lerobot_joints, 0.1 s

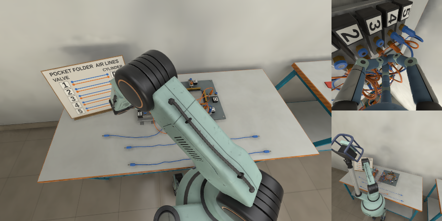R joints -45 52 95 -71 54 141, 503 269 892, 56 -46 -69, 53 -44 73, 1, tips 0 -5 142, 10 2 144, -10 2 144. Torso joints 315. Base. Head -5 60. Camera 35 204 1551, 50 -4 -87, -9 -100 0
{"j1.pos": -45.5, "j2.pos": 52.2, "j3.pos": 94.6, "j4.pos": -70.7, "j5.pos": 53.8, "j6.pos": 141.5, "grip.pos": 1, "thumb_x.pos": 0.0, "thumb_y.pos": -5.2, "thumb_z.pos": 141.9, "index_x.pos": 10.1, "index_y.pos": 2.4, "index_z.pos": 144.0, "middle_x.pos": -10.1, "middle_y.pos": 2.3, "middle_z.pos": 144.1, "t1.pos": 315.4, "forward.pos": 0.0, "left.pos": 0.0, "turn_left.pos": 0.0, "pan.pos": -5.0, "tilt.pos": 59.9}

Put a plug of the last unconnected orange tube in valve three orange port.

{"j1.pos": -45.4, "j2.pos": 52.5, "j3.pos": 94.5, "j4.pos": -70.9, "j5.pos": 53.7, "j6.pos": 141.7, "grip.pos": 0, "thumb_x.pos": 0.0, "thumb_y.pos": 1.3, "thumb_z.pos": 138.0, "index_x.pos": -6.8, "index_y.pos": -3.7, "index_z.pos": 133.9, "middle_x.pos": 6.9, "middle_y.pos": -3.0, "middle_z.pos": 133.9, "t1.pos": 315.3, "forward.pos": 0.0, "left.pos": 0.2, "turn_left.pos": 0.0, "pan.pos": -5.0, "tilt.pos": 59.9}
